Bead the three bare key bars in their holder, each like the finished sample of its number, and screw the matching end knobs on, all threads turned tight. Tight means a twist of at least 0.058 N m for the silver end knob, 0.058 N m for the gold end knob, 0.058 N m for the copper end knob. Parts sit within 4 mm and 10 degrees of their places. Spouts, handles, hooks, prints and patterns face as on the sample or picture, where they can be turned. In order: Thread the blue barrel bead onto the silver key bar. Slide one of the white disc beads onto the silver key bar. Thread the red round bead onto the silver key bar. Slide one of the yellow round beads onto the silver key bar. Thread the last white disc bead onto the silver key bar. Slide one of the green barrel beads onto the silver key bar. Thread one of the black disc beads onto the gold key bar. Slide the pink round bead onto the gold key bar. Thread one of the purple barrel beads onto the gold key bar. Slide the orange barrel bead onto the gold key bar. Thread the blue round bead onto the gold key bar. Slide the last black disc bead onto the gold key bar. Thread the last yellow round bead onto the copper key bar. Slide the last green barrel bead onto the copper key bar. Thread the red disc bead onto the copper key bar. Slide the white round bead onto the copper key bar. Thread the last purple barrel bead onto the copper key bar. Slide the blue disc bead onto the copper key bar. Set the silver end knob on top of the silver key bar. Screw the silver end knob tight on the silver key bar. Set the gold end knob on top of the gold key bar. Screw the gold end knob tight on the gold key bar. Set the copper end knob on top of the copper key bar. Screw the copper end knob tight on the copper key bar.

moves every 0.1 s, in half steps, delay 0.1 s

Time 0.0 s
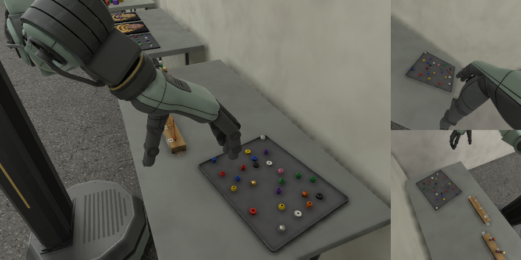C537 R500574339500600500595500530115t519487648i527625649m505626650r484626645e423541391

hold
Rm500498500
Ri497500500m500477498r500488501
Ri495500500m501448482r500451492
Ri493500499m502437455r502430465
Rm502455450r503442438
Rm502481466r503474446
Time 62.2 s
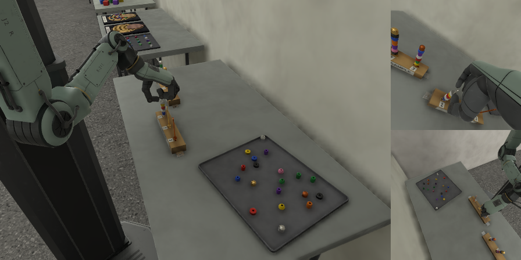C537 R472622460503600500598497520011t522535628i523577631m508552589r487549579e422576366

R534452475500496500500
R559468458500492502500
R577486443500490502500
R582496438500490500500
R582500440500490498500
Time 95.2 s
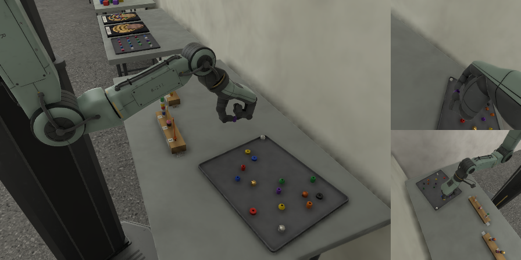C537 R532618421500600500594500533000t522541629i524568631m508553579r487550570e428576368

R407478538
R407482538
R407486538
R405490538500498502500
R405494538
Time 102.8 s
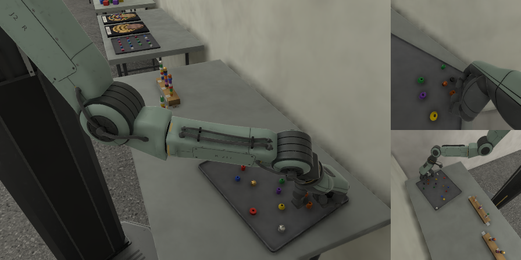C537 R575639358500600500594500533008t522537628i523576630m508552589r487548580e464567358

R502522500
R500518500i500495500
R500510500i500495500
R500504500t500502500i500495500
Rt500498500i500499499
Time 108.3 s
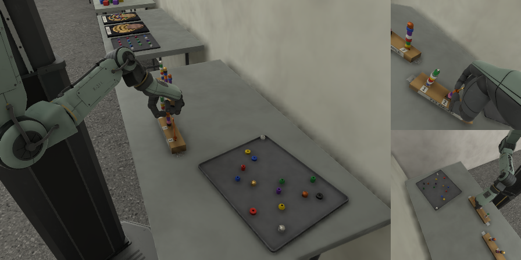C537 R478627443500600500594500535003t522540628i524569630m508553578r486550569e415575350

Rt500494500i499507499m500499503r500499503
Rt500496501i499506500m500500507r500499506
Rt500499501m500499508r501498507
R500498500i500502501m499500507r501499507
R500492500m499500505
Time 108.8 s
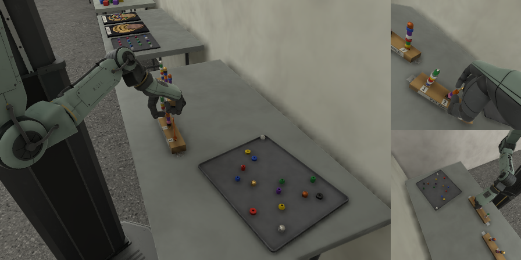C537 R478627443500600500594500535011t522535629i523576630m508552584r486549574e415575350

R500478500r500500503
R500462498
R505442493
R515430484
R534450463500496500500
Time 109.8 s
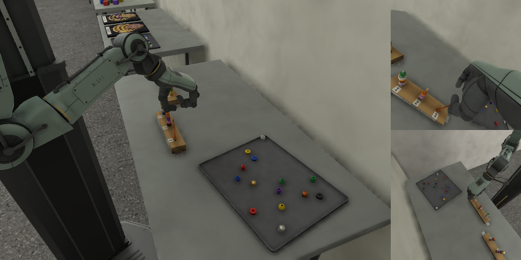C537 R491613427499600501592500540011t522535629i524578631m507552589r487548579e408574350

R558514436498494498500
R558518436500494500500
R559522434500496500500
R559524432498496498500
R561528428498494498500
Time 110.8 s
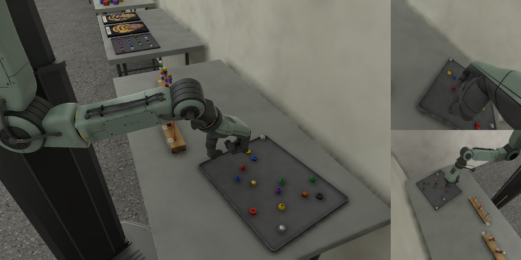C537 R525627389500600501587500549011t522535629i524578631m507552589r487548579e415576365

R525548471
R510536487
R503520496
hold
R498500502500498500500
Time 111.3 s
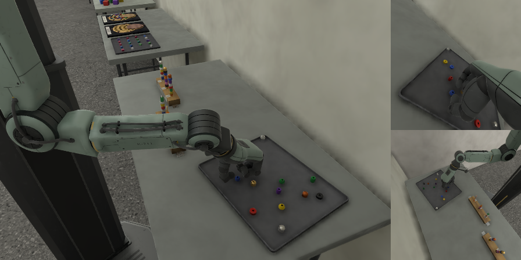C537 R531639382500600500586500551011t522535629i524578631m507552589r487548579e422576365

hold
R500500500
R502502500
R506510503
R507520505t500502500i500498500
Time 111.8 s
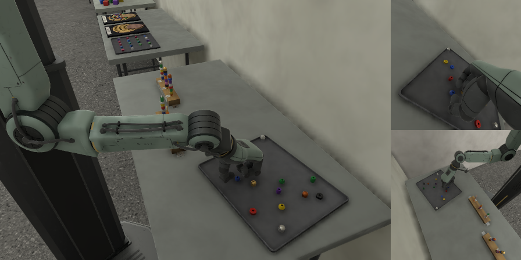C537 R531639382500600500586500551011t522535629i524578631m507552589r487548579e422576365

R505524505t500505500i500495500
R502522502i500495500
R500516500i500495500
R500510500i501494500
Rt500501500i501494500
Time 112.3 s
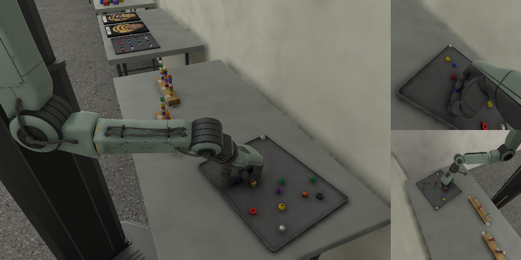C537 R532645383500600500586500552004t522540629i524573631m507552589r487548579e424576365

Rt500497500i500499499
Rt501500499i500498498m500500499r500500499
Rt501503498i500498498m501500496r500500496
hold
Rt500504499i500497499m500500496r500500496
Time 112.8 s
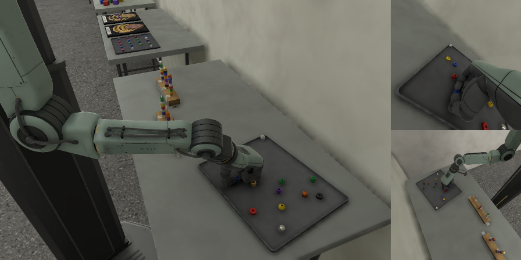C537 R532645383500600500586500551002t522539628i524569630m508552588r487548578e424576365

Rm500500496r500500497
R500498500m500500496r500500497
R500494500i501496499m500500496r500501497
R500480500m500500497r500501497
R498462502t501504499m500501497
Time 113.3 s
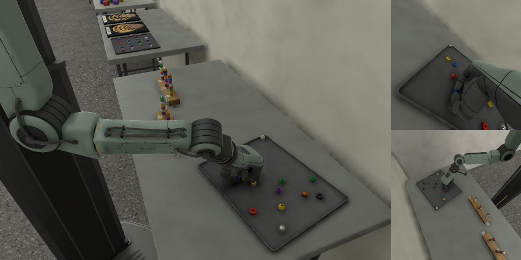C537 R532645383500600500586500551001t522540628i524568630m508552581r487549572e423576365

R490442513500502500500r500501498
R478430525
R461430541500504500500
R449434557500506500500
R439444566500506502500
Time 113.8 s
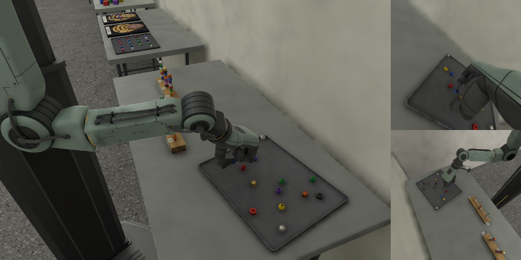C537 R527629388500600500587500550001t522540628i525568631m508553578r487550569e417576365

R437452569500506502500
R434460573502506500500
R434466575502506500500
R437472571502504502500
R439476568502504502500
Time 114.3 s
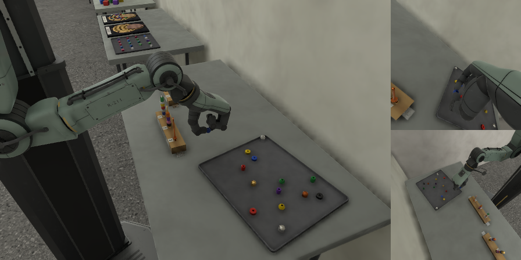C537 R512617406501600500590500545001t522540628i525568631m508553578r487550569e406575359

R439482566502506502500
R441486566500506500500
R442490564500504500500
R442492564502504502500
R444496564502506502500
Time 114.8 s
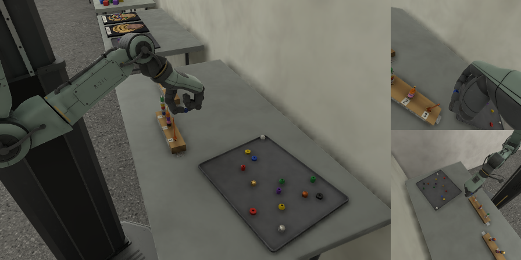C537 R493611426501600499592499539001t522540628i525568631m508553578r487550569e408574351

R446504563
R449512559502504502500
R461520543502504502500
R478526523
R491518509
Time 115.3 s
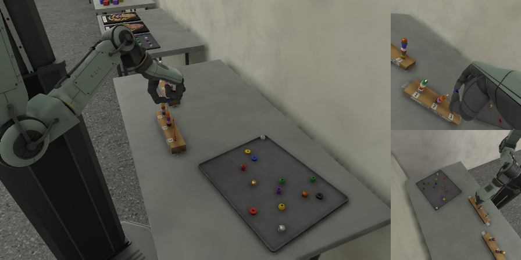C537 R479613441500600500594500535001t522540628i525568631m508553578r487550569e415575352

hold
R500500500
R500500500500500500500
hold
hold
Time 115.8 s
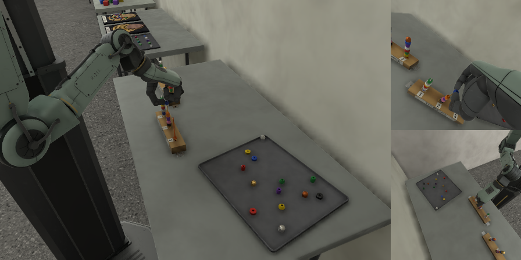C537 R478615443500600500594500535001t522540628i525568631m508553578r487550569e415575352

R500502502
R500506502
R500510502
R500512500
R500514500
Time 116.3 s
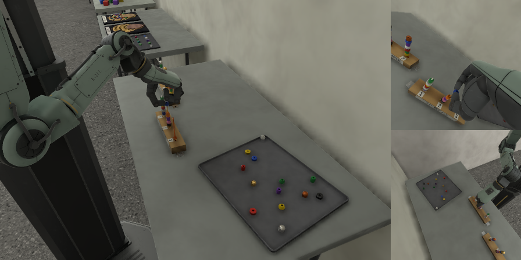C537 R478617443500600500594500535001t522540628i525568631m508553578r487550569e415575352

R500516500
R500520500
R500524500t501503499i500497499r500501500
R500520500t500501500i500499500
R500516500t500499500i500501500r500499500
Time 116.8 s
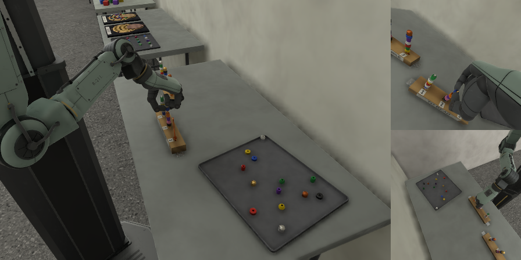C537 R478622443500600500594500535002t522540629i525568631m508553578r487551569e415575351

Rr500499500
R500502500
Rt500499500i500501500
Rt500497500i500503500
Rt500493500i499508500m500499503r500500503
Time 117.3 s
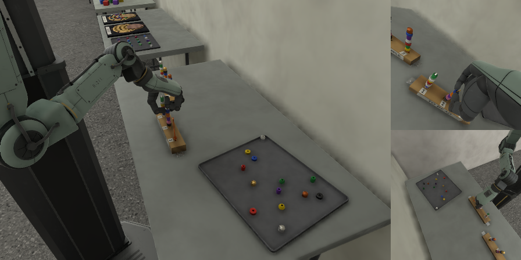C537 R478624443500600500594500535004t522538629i525570631m508553578r487550569e415575351

Ri499508499m500499506r500499506
Rt500498500m500499508r500499507
R500498500t500501500m500500507r500499506
R500496500m500500505r500500504
R500486500
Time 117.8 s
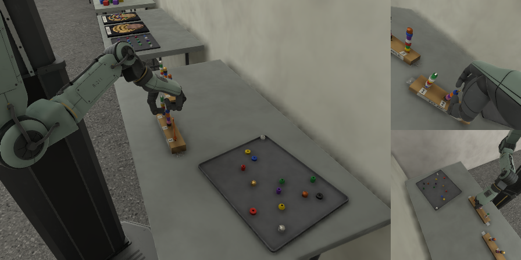C537 R478623443500600500594500535012t522534629i524578630m508552587r487548578e415575351

R500472500
R509458493m500500501r500500501
R527452480
R548460465500498500500
R566476453
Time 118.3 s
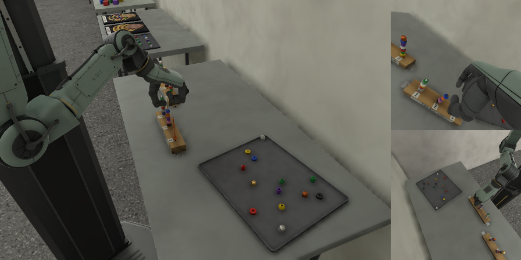C537 R482614440500600500594500535012t522534629i524578630m508552589r487549579e414575352

R575490445500498500500
R577498443500498498500
R579502443498498498500
R580504441498498498500
R582506440500498498500
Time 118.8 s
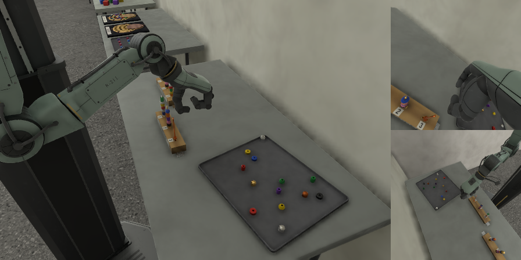C537 R503612425500600500593500538012t522534629i524578630m508552589r487549580e411575356

R582508440500498498500
R586510438498496498500
R586512438
R584512438500498498500
R584514438500498498500
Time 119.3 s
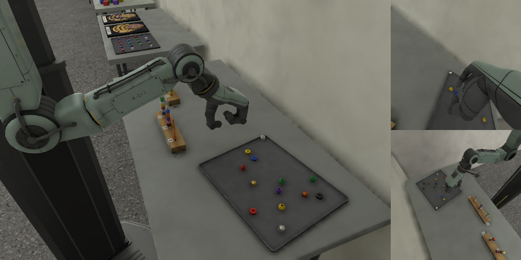C537 R526615408500600501591500541012t522534629i524578630m508552589r487549580e419576364

R584516438498498498500
R584516438498498498500
R584518438500498498500
R584520440500498498500
R582522440498498498500
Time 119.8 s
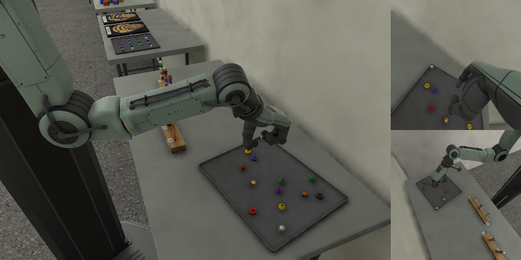C537 R550620391501600502590499543012t522534629i524578630m508552589r487549580e437575366

R582524440498496498500
R582528442
R579532443500498498500
R577534445500498498500
R568538450498498498500
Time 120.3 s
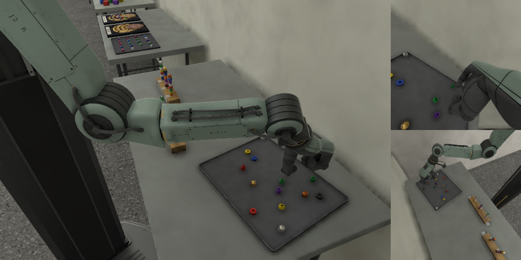C537 R572628374501600502589498546012t522534629i524578630m508552589r487549580e459569362

R557542458
R538542475
R520536489
R505522497
R500506500500500498500
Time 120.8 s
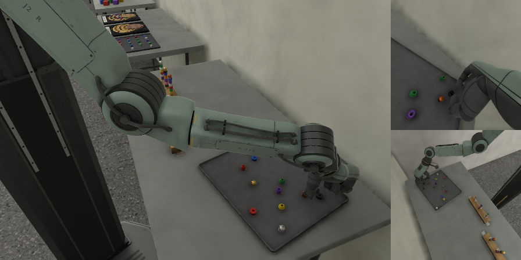C537 R584638366502600501589498546012t522534629i524578630m508552589r487549580e475561358

hold
hold
R505510505
R511520508t501502500i500499500
R507524505t500505500i500495500
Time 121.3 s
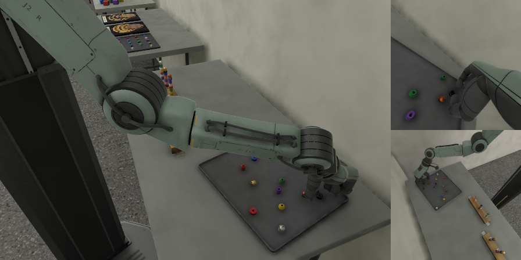C537 R585640366502600502589497546012t522534629i524578630m508552589r487549580e476560358

R502522502
R500516500t500503500i500495500
R500510500i500495500
Rt500501500
Rt500502500i501495500
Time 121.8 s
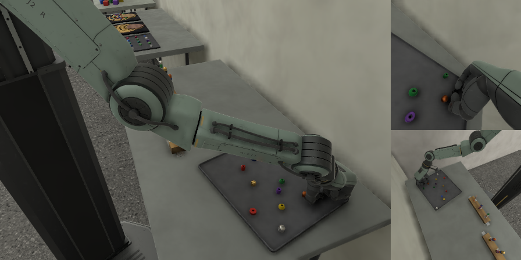C537 R585644367502600502589497546003t522539629i524571630m508552589r487549580e480558357

R500500500t500503500i501495500
Rt500500499i500499499
Rt500502498i500498498m500500499r500500499
Rt501505497i501496497m500499496r500500496
R500496500
